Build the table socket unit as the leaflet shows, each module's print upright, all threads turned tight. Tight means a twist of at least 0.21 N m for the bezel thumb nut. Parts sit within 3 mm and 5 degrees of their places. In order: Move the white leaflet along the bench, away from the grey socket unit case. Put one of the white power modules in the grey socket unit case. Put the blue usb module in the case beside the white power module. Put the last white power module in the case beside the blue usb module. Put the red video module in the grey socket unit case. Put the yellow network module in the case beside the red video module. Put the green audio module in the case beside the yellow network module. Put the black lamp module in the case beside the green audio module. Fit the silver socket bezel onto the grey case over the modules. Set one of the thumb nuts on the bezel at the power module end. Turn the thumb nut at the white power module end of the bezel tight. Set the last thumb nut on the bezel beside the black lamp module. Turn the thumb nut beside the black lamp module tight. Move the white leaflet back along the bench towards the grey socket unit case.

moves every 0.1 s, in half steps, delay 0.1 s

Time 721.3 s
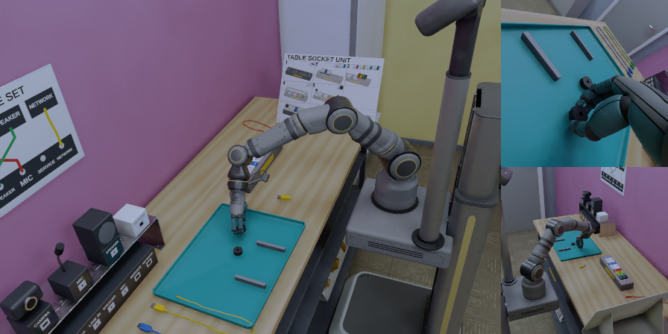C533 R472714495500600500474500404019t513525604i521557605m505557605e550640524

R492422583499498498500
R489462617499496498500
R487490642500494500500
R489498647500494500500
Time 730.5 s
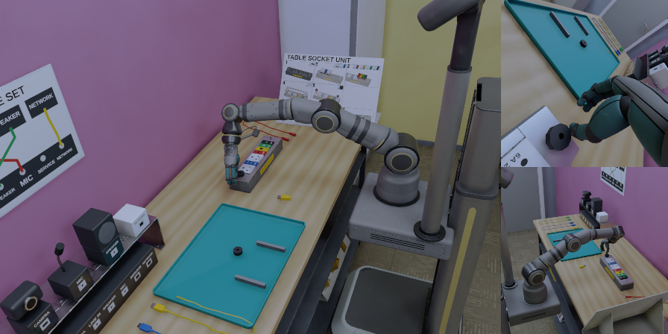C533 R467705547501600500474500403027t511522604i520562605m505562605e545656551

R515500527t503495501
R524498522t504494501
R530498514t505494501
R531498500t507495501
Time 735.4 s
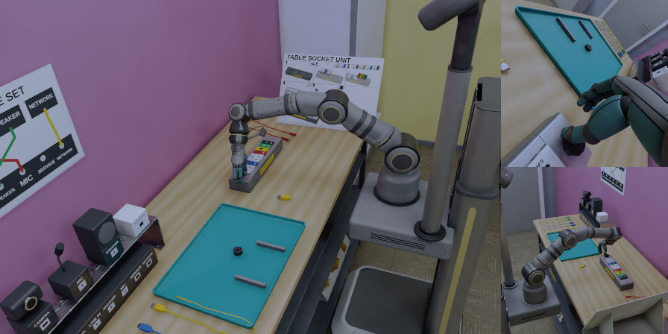C533 R473705547501600500474500403038t517512605i520562605m505562605e550647549

R467500504t492507499
R472500516t491503499
R482500526t494500499
R493500529t497497500
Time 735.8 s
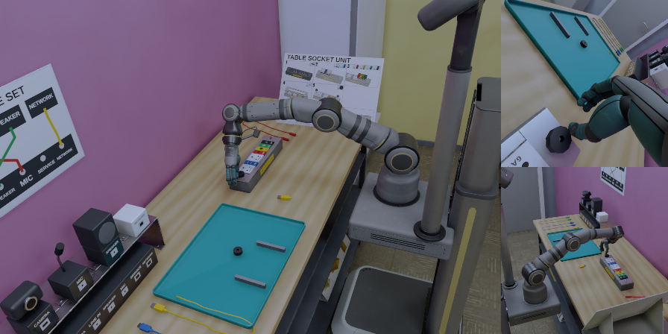C533 R467705547501600500474500403027t511522604i520562605m505562605e546654550

R505500530t500496501
R513498528t502495501
R522500523t503494501
R530500514t504493501
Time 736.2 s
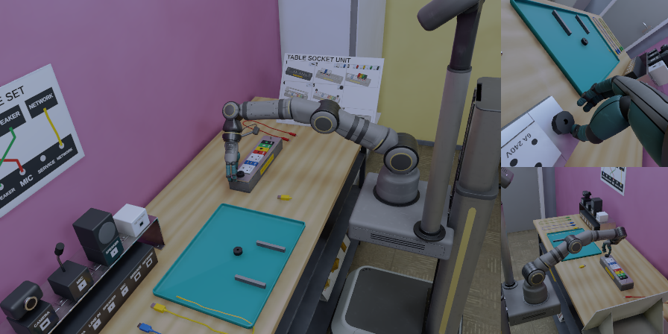C533 R467705551500600500475500403027t508522603i520562605m505562605e545657553

R531498500t506493501
R530498485t508497501
R520498475t508500501
R512498468
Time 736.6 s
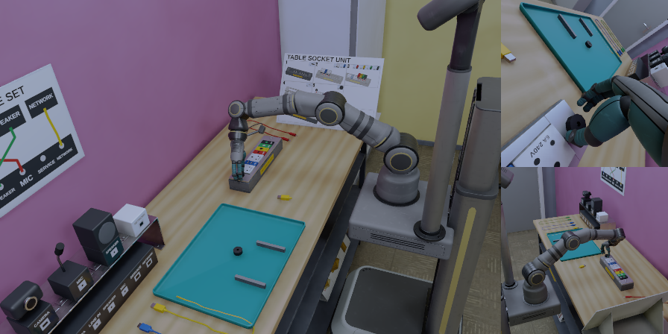C533 R472705552500600500474500403038t510512604i520562605m505562605e549650552

R498498467t504505500
R487498472t501506500
R477500480t499507499
R472500489t497507499
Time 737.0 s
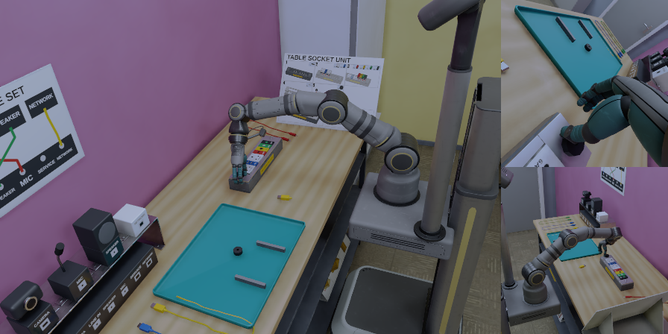C533 R472705546501600500474500403037t519512605i520562605m505562605e550648550

R469500503t494506499
R472500516t493503500
R484500527t493500500
R494500534t494497500
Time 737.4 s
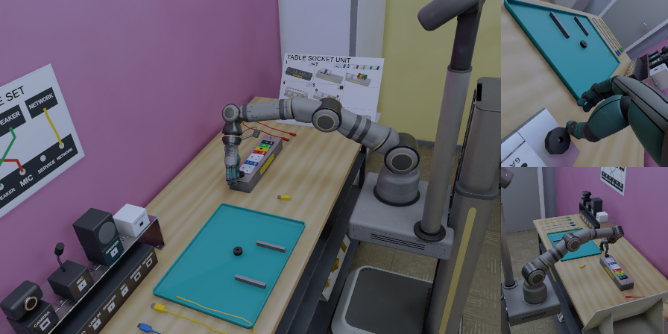C533 R467705546500600500474500403028t516521604i520562605m505562605e546654551

R504500533t496495501
R516500531t498492501
R525500523t500490502
R530500514t502490501
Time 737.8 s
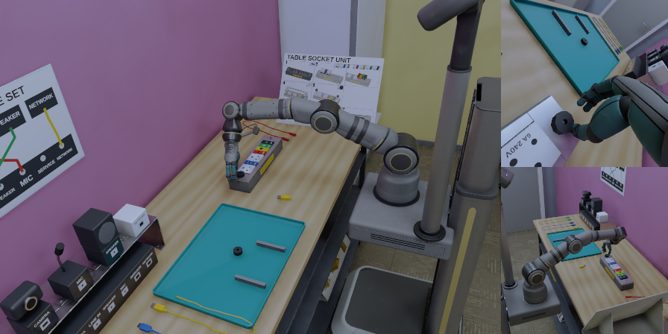C533 R467705552500600500475500403028t508522603i520562605m505562605e545657553

R531500500t506492501
R531498490t508496501
R534498487t508499501e524458482
R532498491t507503500
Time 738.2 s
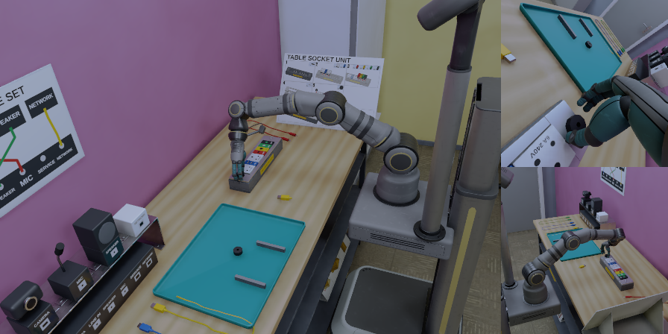C533 R473705552500600500475500403039t511511605i520562605m505562605e549650553

R516500507t502504500
R494500521t499504499
R478500524t498503500
R472500519
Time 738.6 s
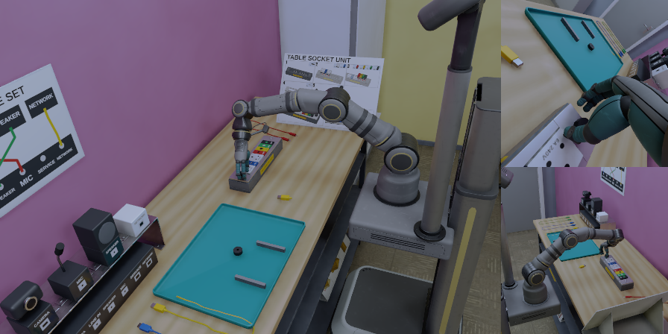C533 R474705553500600500474500403034t514515605i520562605m505562605e551647551

Rt499501500
R491500505
hold
hold
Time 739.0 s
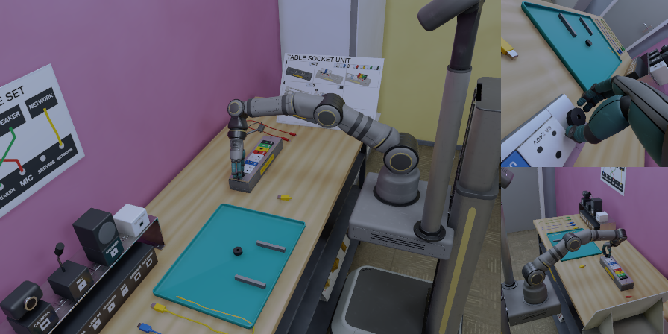C533 R471705555500600500475500403033t513516605i520562605m505562605e548652553

hold
R501500502498530501500t500505500i500495500m500495500
R503500503498556501500i500490500
R503500503501550502500t500505500i500496500m500495500
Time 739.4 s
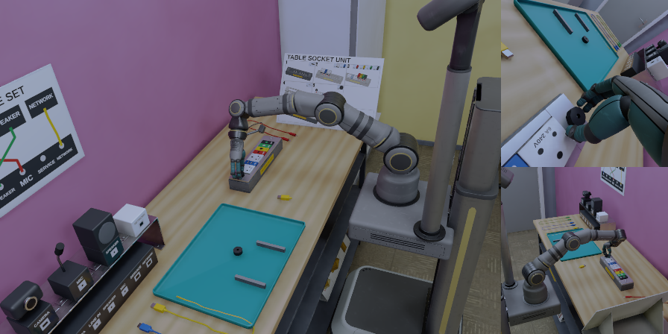C533 R471705555500600500464500407029t513518605i520559605m505560605e549651553

Rt500505500i500495500m500495500
R500502503t500502500i500501500m500495500
R501502502500502500500t501509497i499494498m500496498
R501502502500514500500t502520494i498489497m500492496
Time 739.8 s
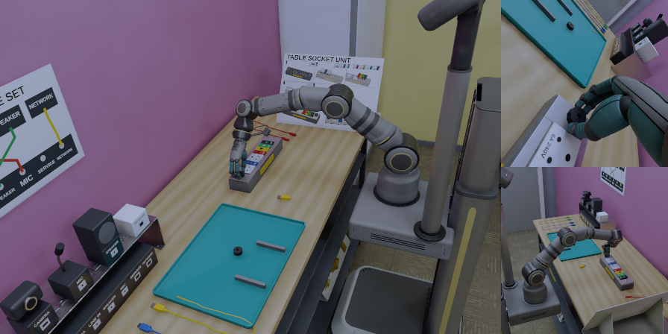C533 R471705555500600500450500414023t513521605i520556606m505556606e553644551

R501500502500530500500t503527489i498485495m499487494
R501500502500554500500t502519494i498489497m499491497
R501500502500576500500t502517494i498490497
R500500500500600500500m500492497
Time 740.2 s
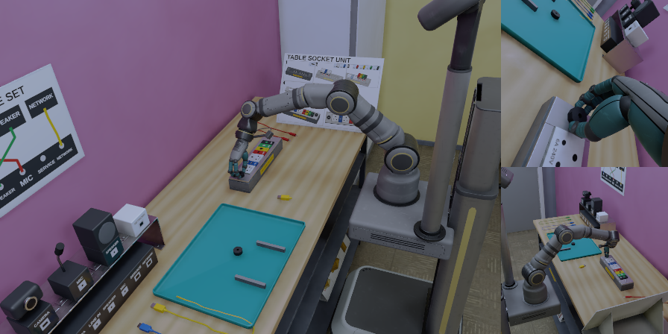C533 R471706555500600500430500428019t513523604i521555605m505556605e556639549

R500500500500616500500e551452433
R501500502500620500500
R501500502500616500500t503520493i498488496m500491496
R501502502500610500500t503522492i498487496m500489496
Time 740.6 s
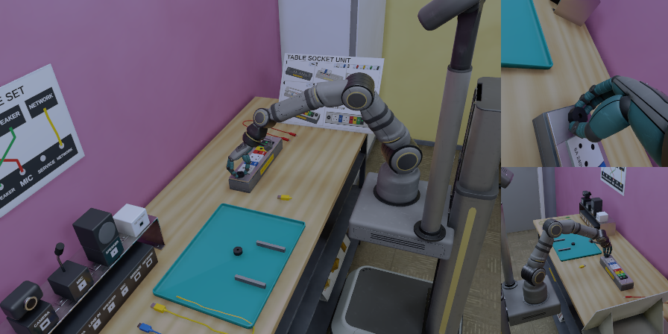C533 R471706555501600500400501493020t512523604i520555605m505556605e565631538

R501502502502610499500t503525491i498485495m500488495
R500502503502614499500e472564359
R498498501504622499500i497485495
R498496501504626499500
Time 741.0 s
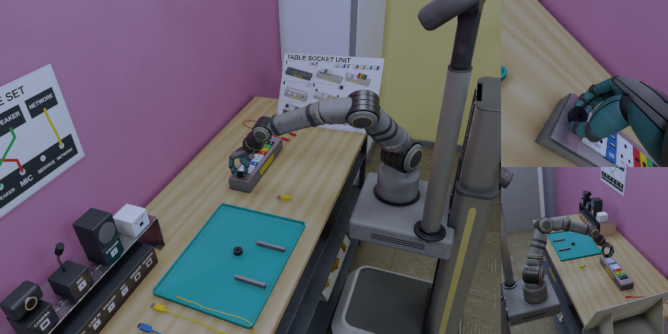C533 R471706555500600498421501561019t512524604i522555605m505556605e565635517

R498498501504630499500
R498498501503630500500
R498498501503626500500t505526490i497487495
R498498501502610499500
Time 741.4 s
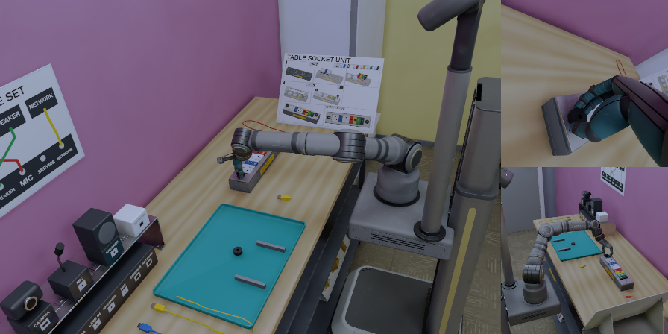C533 R471706555500600499482500598019t511523604i521554605m505556605e553655504

R500498500500590500500
R501498502499560498500
R503498500
R503498500499508498500
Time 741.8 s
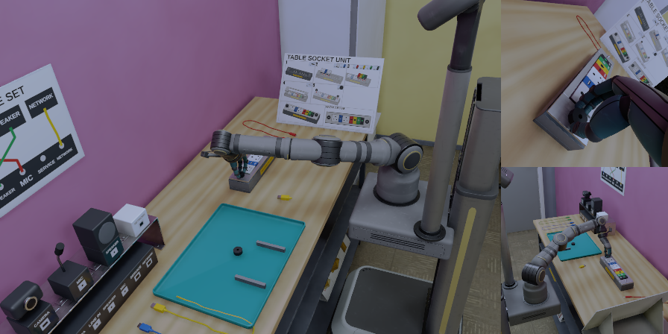C533 R471706555500600501544499590019t510523604i520554605m505556605e540668521

Rt507525490
Rt506518494i498489497m500491497
Rt505518494
R501496502500494500500t502508498i499495499m500496499
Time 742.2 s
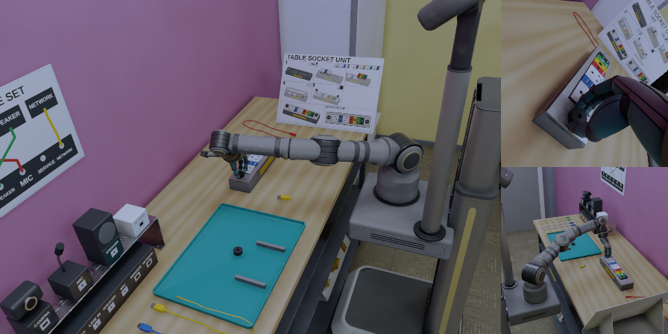C533 R471706554500600500545499589019t513523604i520555605m505556605e539669523

R501496502500484500500t499500500i500500499m500500499
R500494500500464500500t499499500i500501500m500501500
R500494500498444501500t499499500i500501500m500502500
R501494502500418500500t499498500i500502500m500502500e561444411
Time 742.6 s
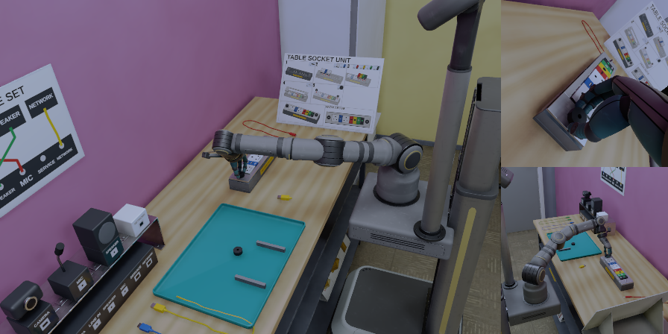C533 R471705554500600500531500595023t512521604i521557605m505558605e541666518

R504496502500396500500t499497500i500503500m500503500
R504498502500382500500t500494500i500505500m500505500
R504500502500378500500t501496500m500502500
R503504503500378500500t501498500m500501500
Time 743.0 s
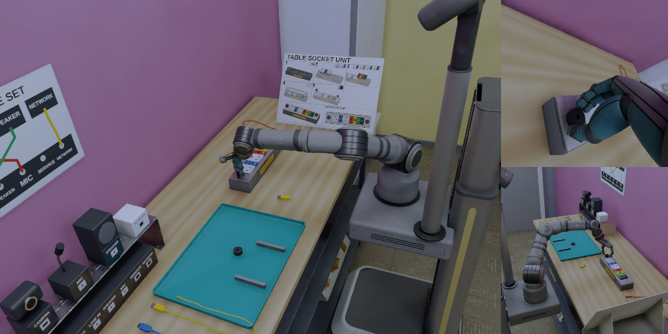C533 R471705555500600499465501594031t512517604i521561605m505562605e554653504

R501508502500378500500
R501506502500378500500
R500500500500378503500i499500500
R500490503500380503500e517464630
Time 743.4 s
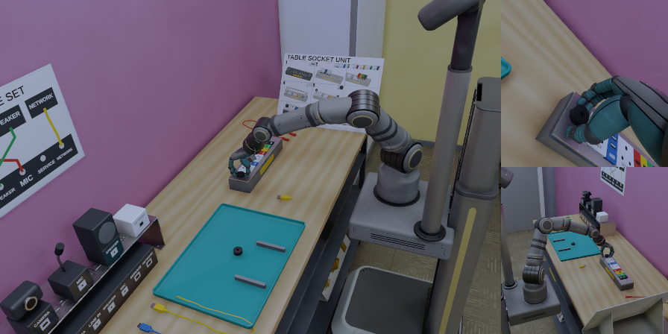C533 R472707554502600500414502550033t512516604i521562605m505562605e565635518

R498486504500380503500
R495488504498378501500
R495492504497376503500
R498498504496376501500
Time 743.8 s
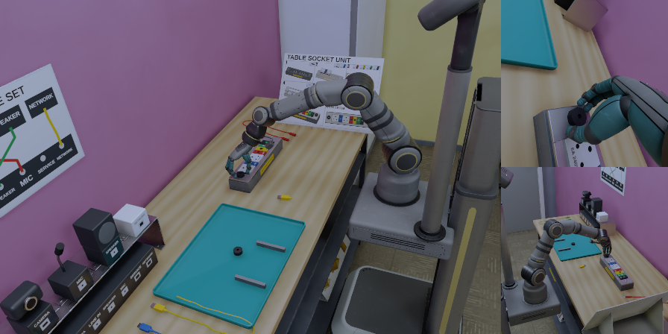C533 R472705554501600502403501475033t512516604i520562605m505562605e565631539

R498500504496378501500
R500502506496384498500
R500502506499394498500
R501502504499410498500
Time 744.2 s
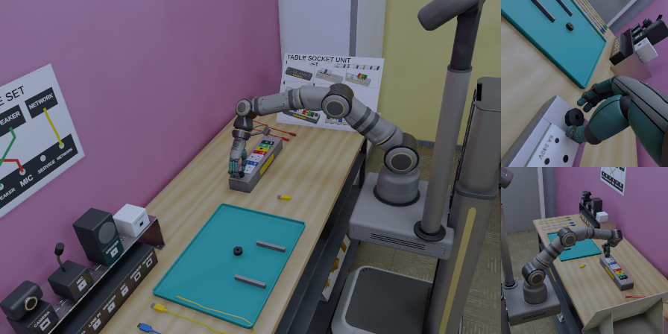C533 R471705555500600500458500409033t512516604i520562605m505562605e553643551

R503502503499444498500
hold
hold
hold
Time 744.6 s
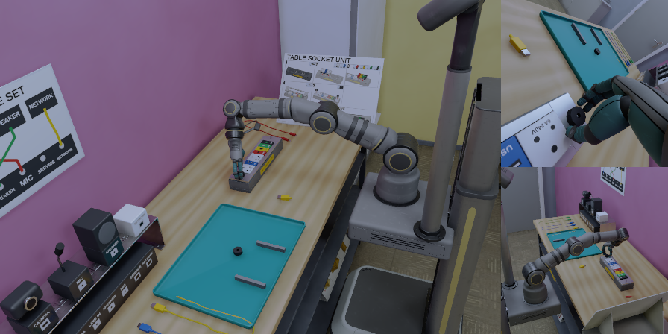C533 R471705555500600500489500401033t512516604i520562605m505562605e545659556

hold
R500500500500532500500t500503500i500496500m500497500
R500502500500558500500t500509500i500495500m500495500e543416474
R504500499500552500500t500507500i500494500m500495500
R503500500501526502500t500504500i500494500m500495500
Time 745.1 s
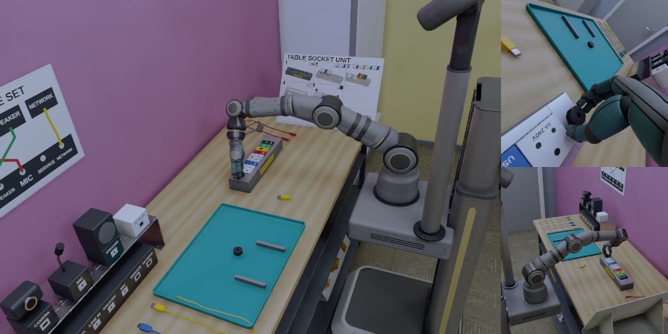C533 R471705555500600500473500404028t513519604i520559606m505560605e548652554

Rt501498500i500494500m500497500
R501500502500502500500t502510497i500495498m500496498
R500500503500510500500t503522493i499492497m500492496
R500500503500520500500t503523493i499492497
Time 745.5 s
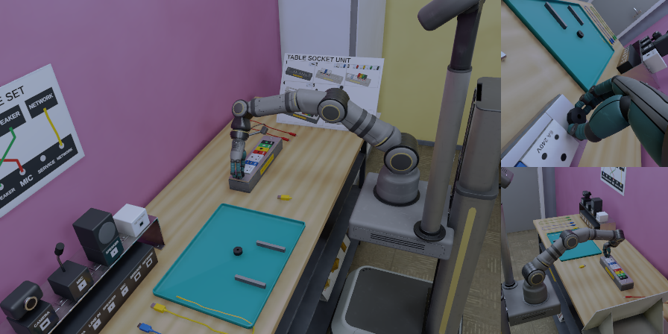C533 R471705555500600500462500408022t512521604i520555606m505556605e550647552

R501498502500536500500t502519494
R500498500500550500500t503519494i498491497m500492497
R500498500498552501500t503520494i498490497m500491497
R500498500498548501500t504520493
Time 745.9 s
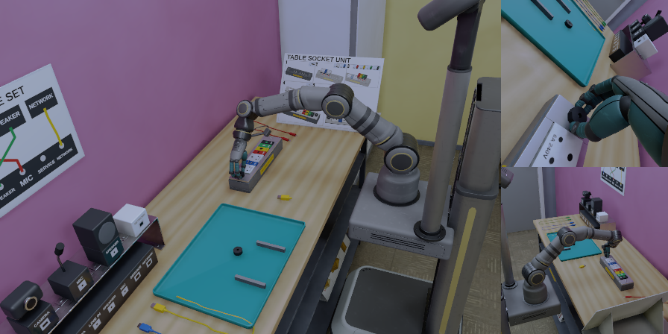C533 R471706555500600500447500415020t512523604i521556605m505556605e554642550

R500498500500548500500t504521493
R500498500500550500500i498490497
R500498500501536502500t504522492m499490496
Rt505525491i498488497m499489496
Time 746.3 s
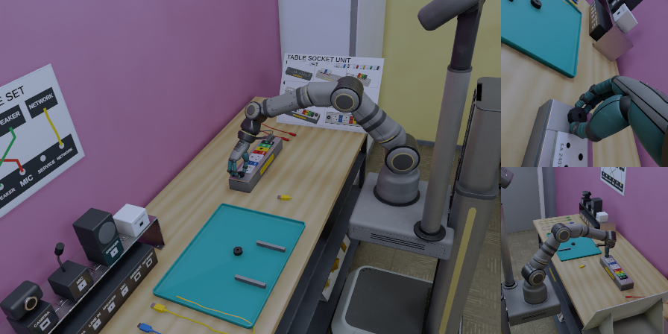C533 R471706555500600500420500440020t511523604i521555605m506556605e560636546

R501498502500504500500t506527489i498487496m499487495
hold
Rt507527489
R498500501500506500500i497487495
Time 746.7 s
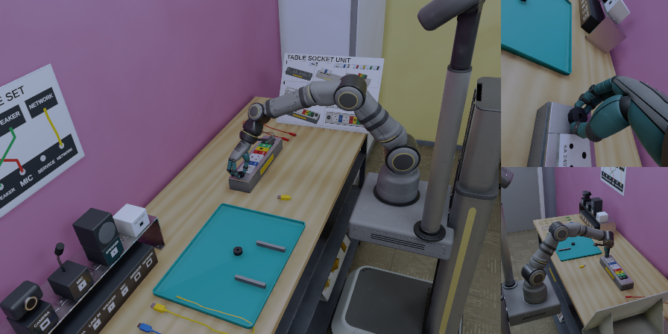C533 R471706555499600500416499446019t510524604i521555605m505556605e561634545

R498500501500542500500
R498500501500576500500t507525490i497488496m500488495
R500500500500568500500
hold
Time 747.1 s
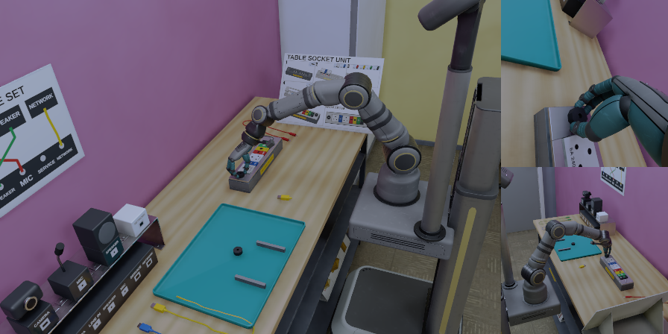C533 R471706555500600500406500467019t511524604i521555605m505556605e564632541

R500500503500510500500t508524491m499489495
hold
hold
R500500503500530500500
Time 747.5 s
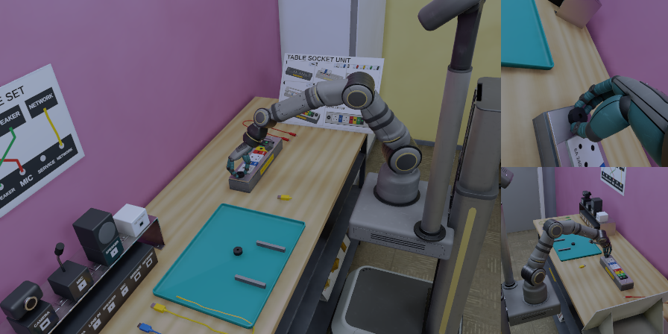C533 R471706555499600500402499481019t510524604i521555605m505556605e566631539

R498500501502554499500t510524491
R498500501500548500500
R498500501500524500500
hold
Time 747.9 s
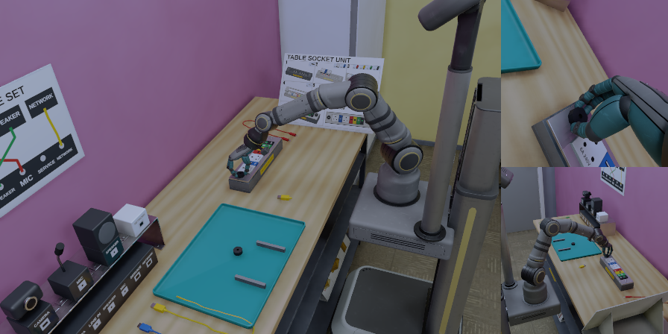C533 R471706554500600500400500504019t510524604i521554605m505556605e567630534

Rt511525490
hold
R500500503500506500500
R500500503500528500500
R500500503500550500500e495510441
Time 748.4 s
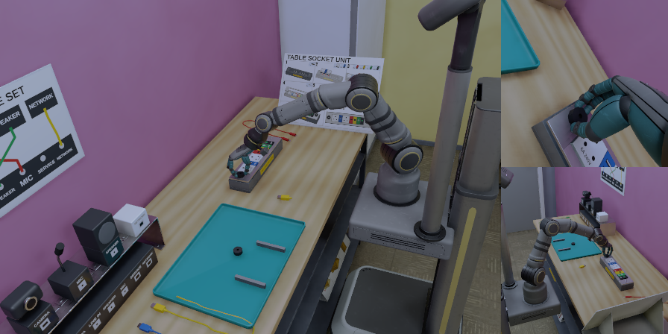C533 R471706554500600500400500508019t510524604i521554605m505556605e567630533

R500500503500544500500
Rt512525490i496487495
hold
hold
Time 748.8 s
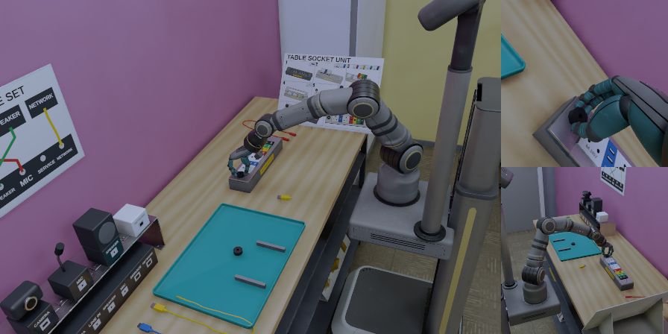C533 R471706554500600500405500530019t509524604i521555605m505556605e567631525

Rt514526489
R498500501500506500500t514527489i498485495m500488496
R498500501500526500500t514528488m500488495
R500500500500542500500
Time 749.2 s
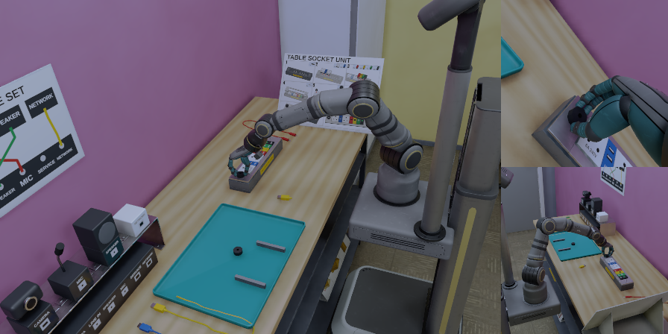C533 R471706555500600500405500531019t510524604i520555605m505556604e566631525

R500500500500538500500
hold
Rt515526489
R500500500
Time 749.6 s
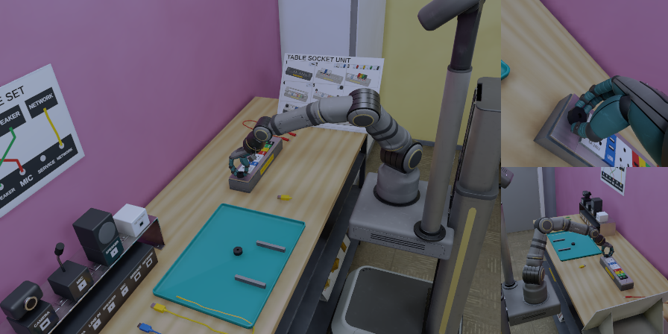C533 R471706555500600500413500550019t509524604i520555605m506556605e565634518

hold
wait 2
R500500500500516500500
R500500500500528500500
R500498500500526500500
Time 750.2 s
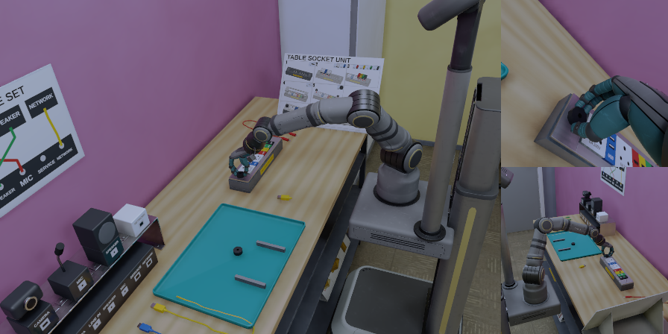C533 R471706555500600500416500554019t509524604i520555605m506556605e565635517

hold
hold
hold
R501498502500516500500
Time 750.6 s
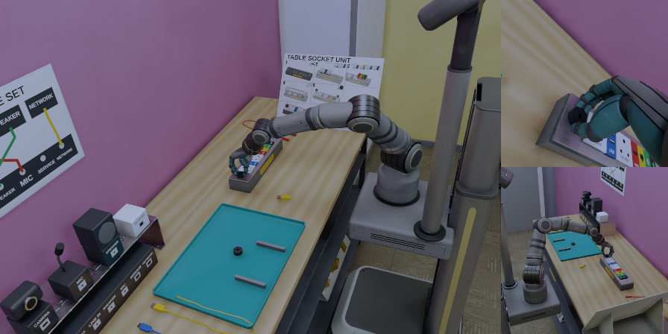C533 R471706554500600500420500560019t508524604i520555605m506556605e564637514

R501498502500526500500
R500498500501522502500
R501498502500512500500
hold
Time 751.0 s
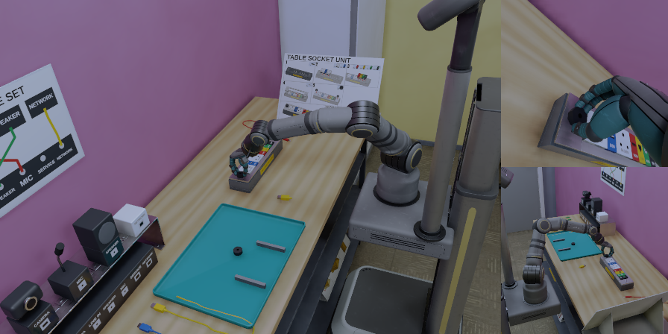C533 R471706554500600501426499568019t508524604i520555605m506556605e563639511

R501498502500504500500
hold
hold
R501500502500514500500
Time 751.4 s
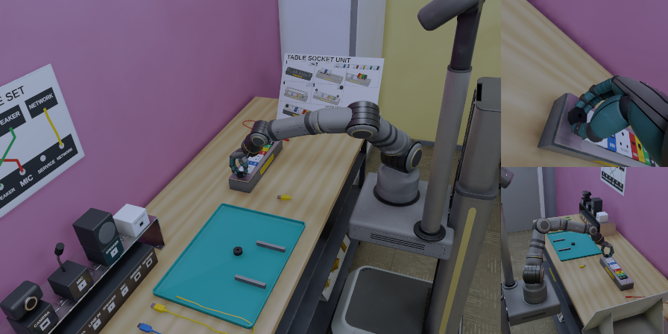C533 R471706554500600501427499568019t508524604i521555605m506557605e563639510

R501500502500526500500
R500498500500524500500
hold
hold
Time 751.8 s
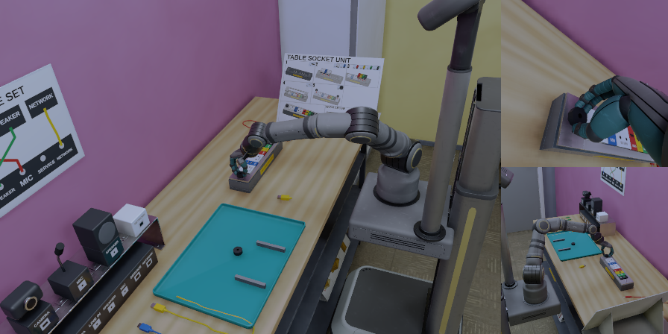C533 R471706554500600501435499576019t507524604i521554605m506557605e562642508

hold
R501500502500514500500
R501500502500526500500
R501498502500524500500
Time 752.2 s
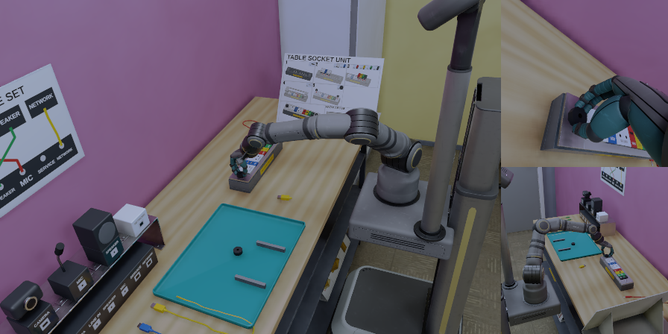C533 R471706555500600501438499579018t507524604i521555605m506556605e562642507

hold
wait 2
Rt510513497i498493498m499494498
Rt500499500i500499500m500499500
R500496500i500501500m500501500
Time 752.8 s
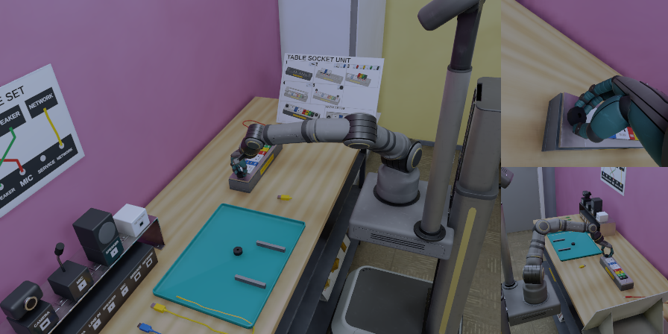C533 R471706555500600501444499583018t506525603i521555605m505556605e560645506

Rt501498500i500502500m500502500
R501490502t502498500i500502500m500502500
R500482500499500498500t502497500i500503500m500502500
R499472490499492498500t504491501i499508500m500508500
